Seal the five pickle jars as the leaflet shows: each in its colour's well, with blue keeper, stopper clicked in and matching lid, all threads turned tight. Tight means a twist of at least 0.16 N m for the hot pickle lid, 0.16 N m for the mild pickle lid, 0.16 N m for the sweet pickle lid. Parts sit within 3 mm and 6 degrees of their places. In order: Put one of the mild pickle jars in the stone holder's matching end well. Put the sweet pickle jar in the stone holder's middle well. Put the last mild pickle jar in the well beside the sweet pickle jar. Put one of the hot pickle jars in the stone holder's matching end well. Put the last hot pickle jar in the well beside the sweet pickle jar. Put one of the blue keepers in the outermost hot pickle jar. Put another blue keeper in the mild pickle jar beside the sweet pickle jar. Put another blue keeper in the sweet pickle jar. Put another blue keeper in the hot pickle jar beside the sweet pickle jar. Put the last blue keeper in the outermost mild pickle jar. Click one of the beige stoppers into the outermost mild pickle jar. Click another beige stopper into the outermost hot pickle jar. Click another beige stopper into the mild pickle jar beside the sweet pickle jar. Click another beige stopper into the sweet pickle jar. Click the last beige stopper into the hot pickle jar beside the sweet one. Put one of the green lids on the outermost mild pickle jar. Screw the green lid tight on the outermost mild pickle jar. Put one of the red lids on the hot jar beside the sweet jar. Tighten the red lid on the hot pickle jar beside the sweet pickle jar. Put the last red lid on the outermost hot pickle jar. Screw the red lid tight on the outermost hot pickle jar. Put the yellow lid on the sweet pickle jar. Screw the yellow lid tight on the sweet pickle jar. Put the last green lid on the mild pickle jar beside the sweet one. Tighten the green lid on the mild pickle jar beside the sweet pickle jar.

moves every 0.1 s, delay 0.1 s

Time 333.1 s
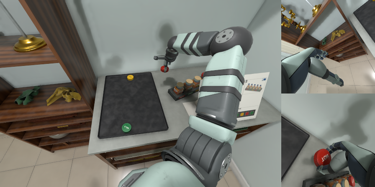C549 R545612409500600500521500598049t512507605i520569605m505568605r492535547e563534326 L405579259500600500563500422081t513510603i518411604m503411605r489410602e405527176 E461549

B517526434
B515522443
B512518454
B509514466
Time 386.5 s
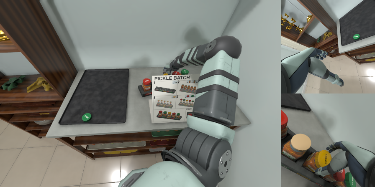C549 R551630411500600500472500596066t512499605i520578605m505578605r492534555e563541330 L405579259500600500563500422081t513510603i518411604m503411605r489410602e405527176 E461549

R502499499500450500500
R501499499501456500500
R502500498501465500500
R502499497500480500500
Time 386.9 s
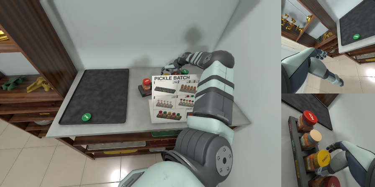C549 R551631411500600501418500557066t512499605i520578605m505578605r492534555e569554333 L405579259500600500563500422081t513510603i518411604m503411605r489410602e405527176 E461549

hold
hold
hold
Rt500502500i500499500m500499500
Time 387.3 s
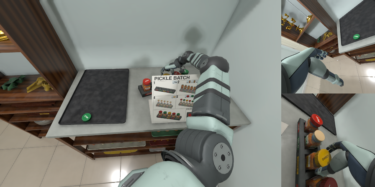C549 R551631411500600500412500547066t512499605i520578605m505578605r492534555e569560334 L405579259500600501563500422081t513510603i518411604m503411605r489410602e405528176 E461549

Rt500505500i500496500m500495500
Ri500495500
Rt500505500i500496500m500495500
Rt500505500i500496500m500495500
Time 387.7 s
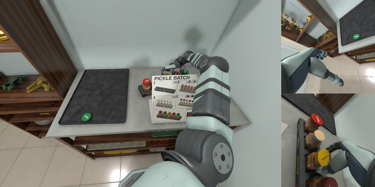C549 R551631411500600500412500548058t513504605i520574605m505574606r492534555e569560334 L405579259500600500563500422081t513510603i518411604m503411605r489410602e405527176 E461549

Rt500505500i500495500m500495500
Rt500504500m500500499
Ri500499500m500498499
Rt501513499i499495500m500494499r500500498
Rt501521497i499491499m500489498
R500498498500502500500t501523497i499489499m500488498r500500497
